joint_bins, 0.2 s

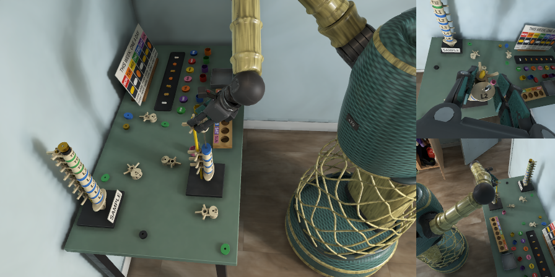R joints 139 24 52 120 -90 -82 126, 681 -108 351, 48 -44 -76, -67 -74 0, 44. Torso joints 568. Base. Camera 800 554 1063, -13 -63 -77, -96 28 -7

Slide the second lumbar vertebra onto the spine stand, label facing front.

117 125 122 133 116 133 142 76 128 128 128 128
